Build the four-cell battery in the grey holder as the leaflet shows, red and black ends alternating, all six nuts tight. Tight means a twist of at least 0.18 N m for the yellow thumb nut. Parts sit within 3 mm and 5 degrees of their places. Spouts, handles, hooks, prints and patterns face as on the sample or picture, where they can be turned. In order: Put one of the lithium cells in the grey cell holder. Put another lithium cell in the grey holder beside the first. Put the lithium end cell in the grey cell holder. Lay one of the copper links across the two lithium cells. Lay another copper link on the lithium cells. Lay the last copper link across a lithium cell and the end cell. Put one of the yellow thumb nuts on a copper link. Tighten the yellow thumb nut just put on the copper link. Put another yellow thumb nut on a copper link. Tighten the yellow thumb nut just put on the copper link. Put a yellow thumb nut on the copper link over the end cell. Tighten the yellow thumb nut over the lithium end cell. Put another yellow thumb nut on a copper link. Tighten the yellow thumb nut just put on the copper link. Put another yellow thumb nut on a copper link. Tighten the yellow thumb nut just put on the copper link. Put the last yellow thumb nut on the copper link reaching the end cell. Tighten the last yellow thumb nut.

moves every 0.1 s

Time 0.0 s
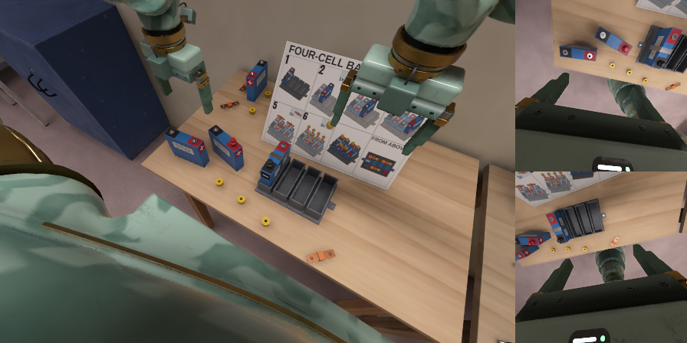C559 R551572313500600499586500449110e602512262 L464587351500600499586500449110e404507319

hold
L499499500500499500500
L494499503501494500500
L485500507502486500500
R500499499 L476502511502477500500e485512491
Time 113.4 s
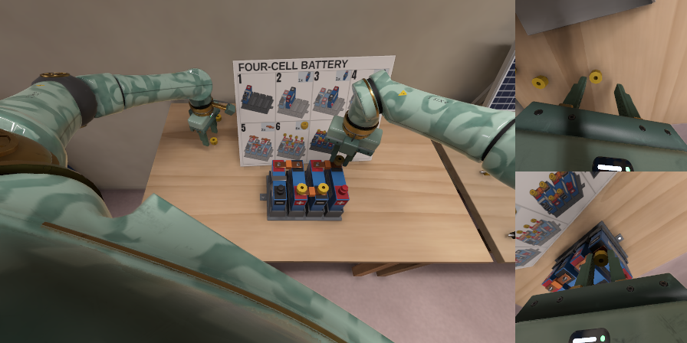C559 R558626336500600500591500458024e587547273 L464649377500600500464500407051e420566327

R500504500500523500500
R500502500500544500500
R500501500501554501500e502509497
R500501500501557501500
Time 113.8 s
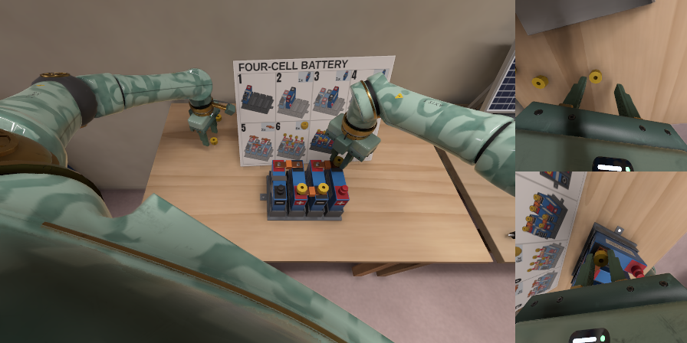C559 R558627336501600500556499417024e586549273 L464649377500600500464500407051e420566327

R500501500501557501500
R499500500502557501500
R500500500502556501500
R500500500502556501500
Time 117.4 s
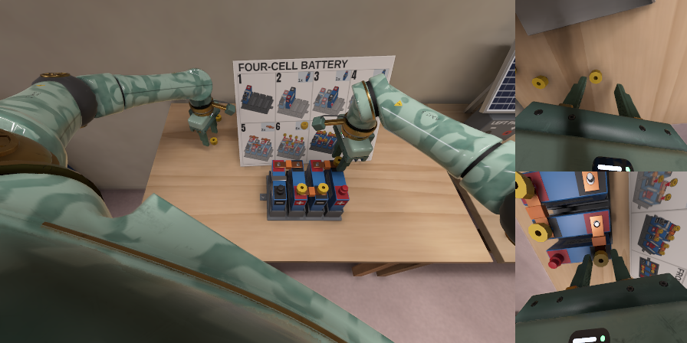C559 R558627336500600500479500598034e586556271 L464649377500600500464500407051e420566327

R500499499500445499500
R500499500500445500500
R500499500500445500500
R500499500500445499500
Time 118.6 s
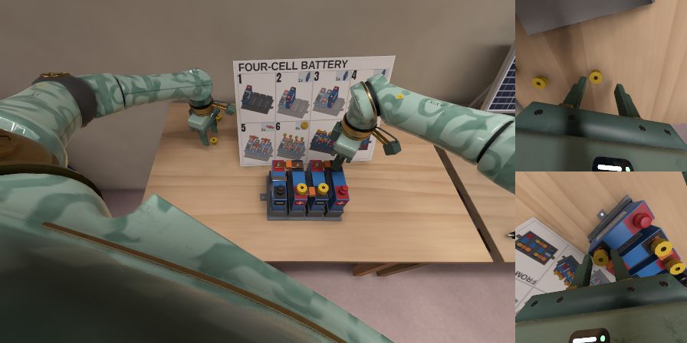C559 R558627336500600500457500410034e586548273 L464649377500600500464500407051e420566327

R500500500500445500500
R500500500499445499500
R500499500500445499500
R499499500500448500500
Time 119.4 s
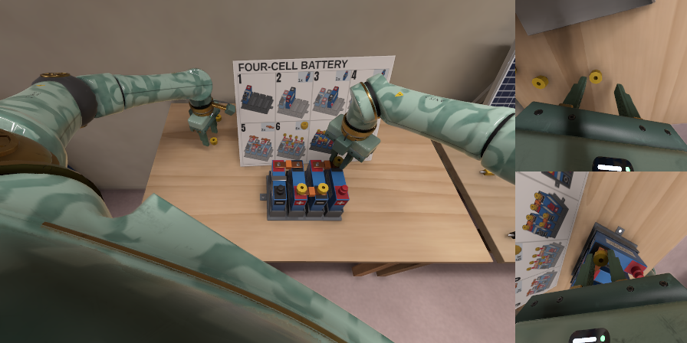C559 R558627336500600501566500425024e585545274 L464649377500600500464500407051e420566327

R500499500500524501500e501505499
R500499500500544501500
R500499500500553501500
R499499500500555501500
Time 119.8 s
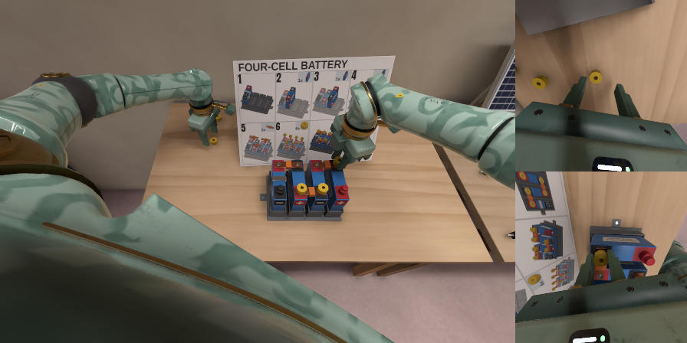C559 R558627336500600500517500402024e586547274 L464649377500600500464500407051e420566327

R499499499501556501500
R499499499501557501500
R500499500501556501500
R500500500501555501500
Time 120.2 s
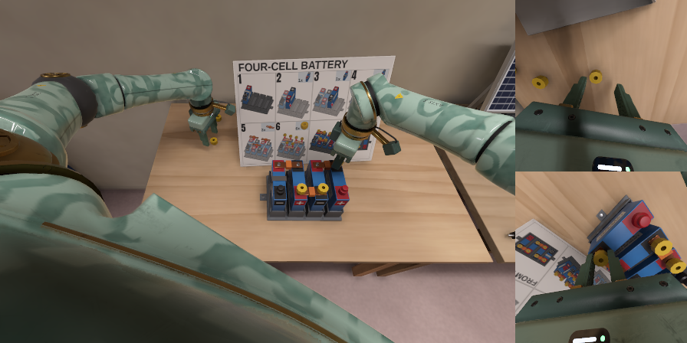C559 R558627336500600499438500422024e586548273 L464649377500600500464500407051e420566327

R500499500501555501500
R500499500502556501500e504509497
R500499500502556500500
R500500500502557500500
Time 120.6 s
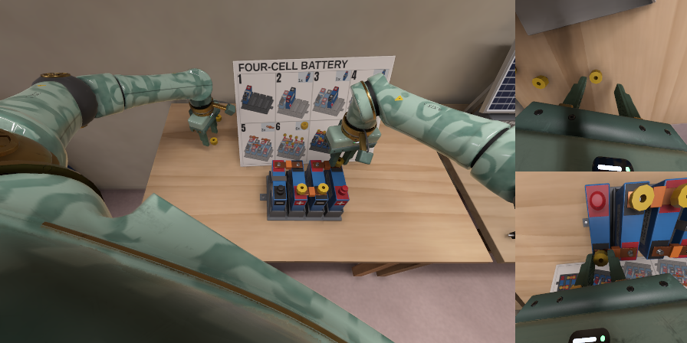C559 R558627336500600499400500493024e586551273 L464649377500600500464500407051e420566327

R500500500502556501500
R500500500501556500500
R500500500501556500500
R499500500502556500500
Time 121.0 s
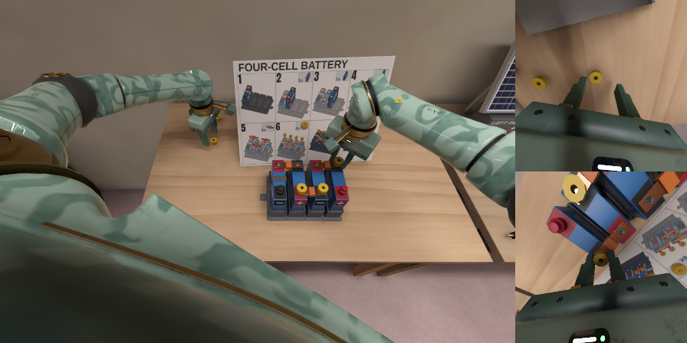C559 R558627336500600499428500570024e586554272 L464649377500600500464500407051e420566327

R500499500502556500500
R500499500501555500500
R500500500501555500500
R500499500501556500500
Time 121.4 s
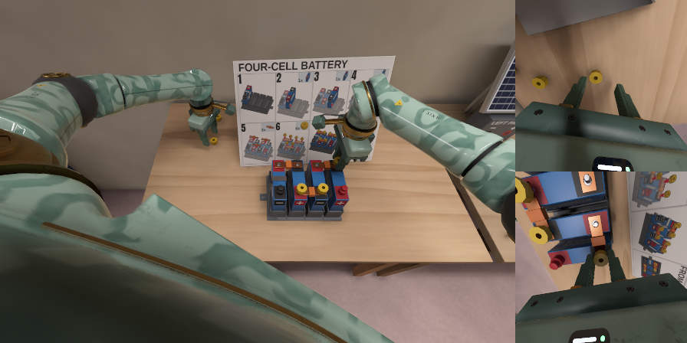C559 R558627336500600499503501600024e586557271 L464649377500600500464500407051e420566327

R500499500501556500500
R500499500501556500500e498511497
R500499500501556500500
R500499500501552500500
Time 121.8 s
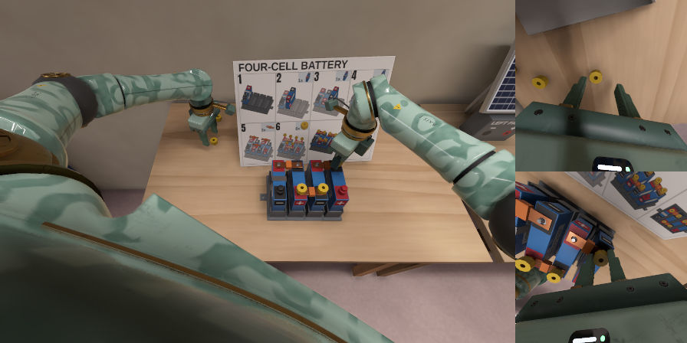C559 R558627336500600500577500564024e585561270 L464649377500600500464500407051e420566327

R500499500500533500500
hold
hold
R500499499500500499500
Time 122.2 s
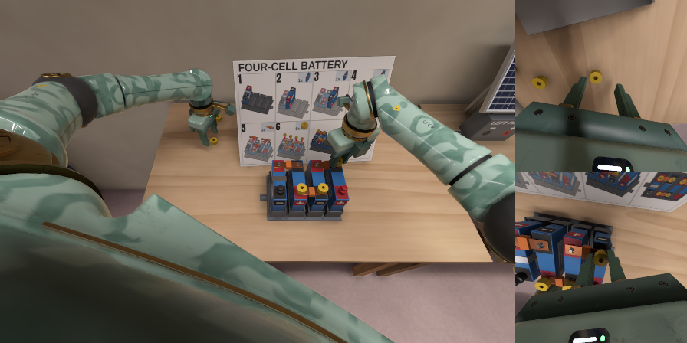C559 R558628336499600500592501539024e585562269 L464649377500600500464500407051e420566327

hold
hold
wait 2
R500499500500499500510
R500499500500494500500
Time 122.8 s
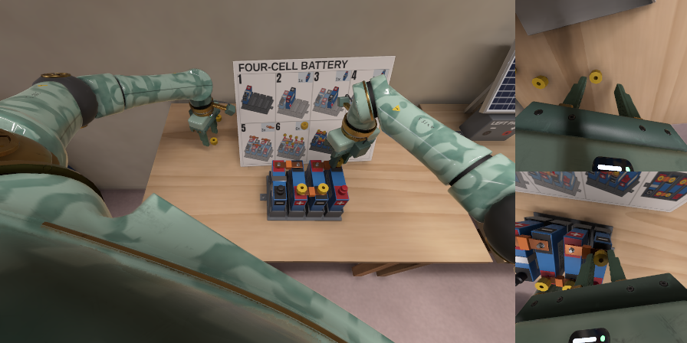C559 R558628336499600500592501540033e585562269 L464649377500600500464500407051e420566327

R500499499500476499500
R500499499500456499500
R500499499500447499500
R500500500500445499500
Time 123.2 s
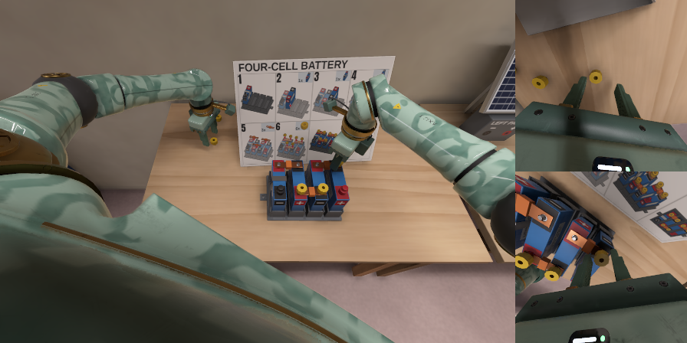C559 R558627336500600500558500582034e586559270 L464649377500600500464500407051e420566327

R500500500500444500500
R500499499500445500500
R500499499500445499500
R500500499500445499500
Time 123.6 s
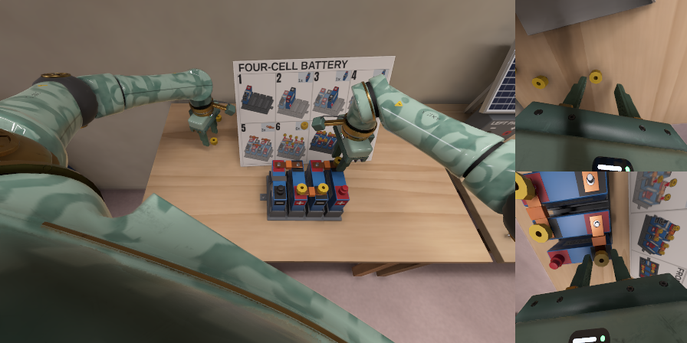C559 R558627336500600501479500598034e587556271 L464649377500600500464500407051e420566327

R500499500500445500500
R500499500499445500500
R500499500500445499500
R500500500500445499500
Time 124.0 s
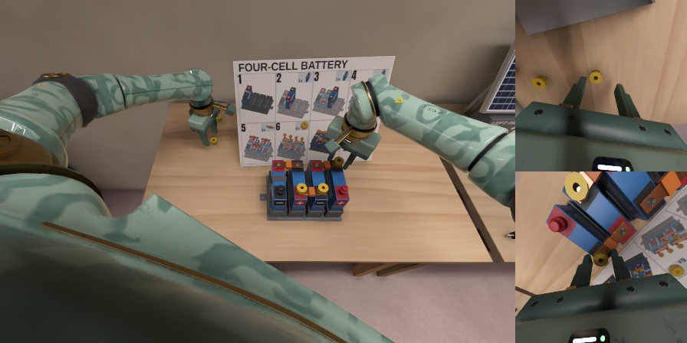C559 R558627336500600500414500550034e586552272 L464649377500600500464500407051e420566327

R500499499500445499500
R500499500500445500500e501497501
R500500499499445500500
R500499500500445499500
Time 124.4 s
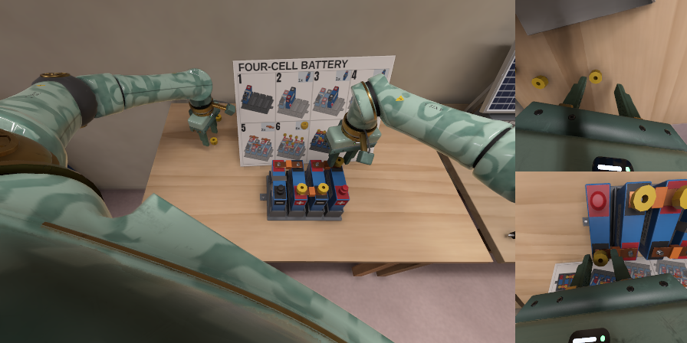C559 R558627336500600500404500471034e586550273 L464649377500600500464500407051e419566327

R500499500500445499500
R500500499499445500500
R500499500500445500500
R500499500500445500500
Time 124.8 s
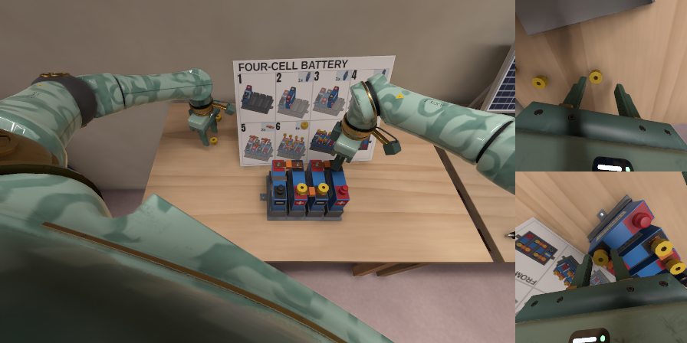C559 R558627336500600500457500410034e586548273 L464649377500600500464500407051e420566327

R500500499500445499500
R500500499500445499500
R500499500500444500500
R500499500499448500500
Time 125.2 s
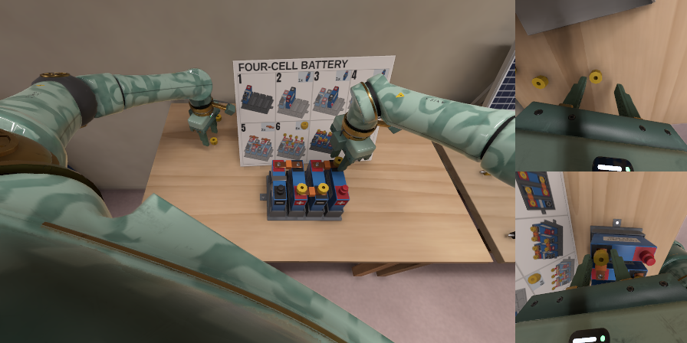C559 R558627336500600501537501407034e586546274 L464649377500600500464500407051e420566327

R500499499499465499500
R500500499500483499466
hold
R500499500500504500500
